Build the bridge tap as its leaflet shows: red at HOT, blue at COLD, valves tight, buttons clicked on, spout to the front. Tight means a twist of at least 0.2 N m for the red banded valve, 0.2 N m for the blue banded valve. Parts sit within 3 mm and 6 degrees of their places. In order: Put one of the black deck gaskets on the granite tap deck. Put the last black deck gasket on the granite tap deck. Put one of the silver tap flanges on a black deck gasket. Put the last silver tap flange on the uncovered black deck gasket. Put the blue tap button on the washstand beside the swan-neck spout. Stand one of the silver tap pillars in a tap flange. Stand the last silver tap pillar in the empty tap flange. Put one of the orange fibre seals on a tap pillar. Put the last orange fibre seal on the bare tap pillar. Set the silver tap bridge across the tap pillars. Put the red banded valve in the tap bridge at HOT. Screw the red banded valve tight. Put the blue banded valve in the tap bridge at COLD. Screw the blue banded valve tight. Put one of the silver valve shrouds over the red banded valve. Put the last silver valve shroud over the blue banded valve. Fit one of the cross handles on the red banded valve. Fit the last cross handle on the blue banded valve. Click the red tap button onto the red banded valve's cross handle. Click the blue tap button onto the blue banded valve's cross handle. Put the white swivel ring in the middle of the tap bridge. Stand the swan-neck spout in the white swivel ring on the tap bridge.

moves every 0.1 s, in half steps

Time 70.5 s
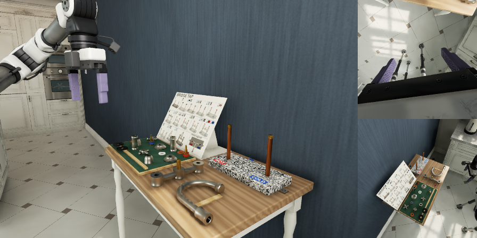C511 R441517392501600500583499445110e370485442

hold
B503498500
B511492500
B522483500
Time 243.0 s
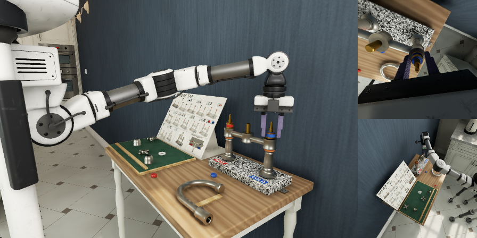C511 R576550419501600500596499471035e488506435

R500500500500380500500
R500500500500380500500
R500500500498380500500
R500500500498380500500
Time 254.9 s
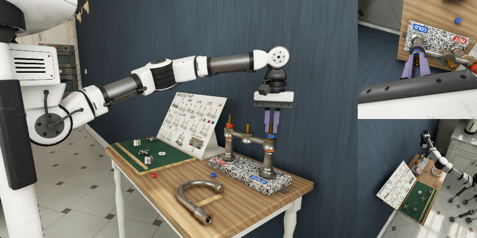C511 R576547419501600500417501556012e487499432

R502534502500616500500
R502532502500616500500
R502532502500616500500
R502532502500614500500
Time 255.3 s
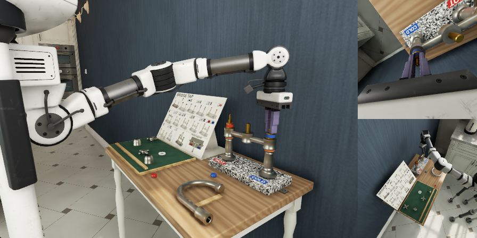C511 R576547419501600500482500598012e487501433

R502532502500614500500
R502532502500614500500
R502532502500616500500
R502532502500616500500
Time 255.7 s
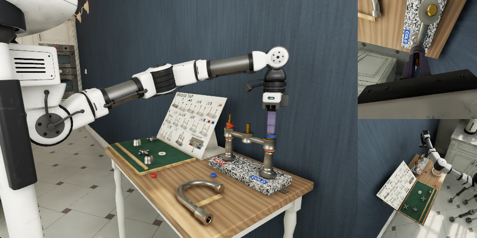C511 R576547419502600500557499582012e487503434

R502532502500616500500
R502532502500614500500
R502532502500614500500
R502532502500616500500
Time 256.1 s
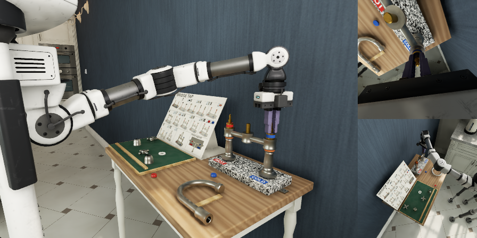C511 R576547419501600500598499517012e488504434

R502532502500616500500
R502532502500614500500
R502532502500614500500
R502532502500616500500
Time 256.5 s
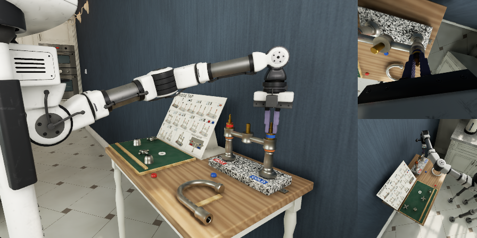C511 R576547419501600500582499442012e488506434

R500532502500612500500
R500532502500608500500
R500532502500598500500
R500532502500586500500
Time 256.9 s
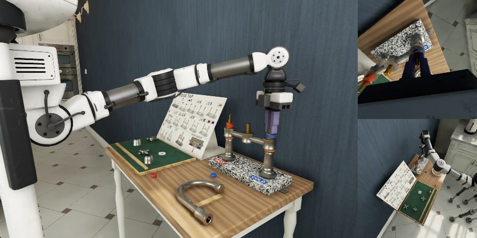C511 R576547418501600500523500403012e488506434

R502524502500564500500
R503508504498534500500
R504500501
R504498501
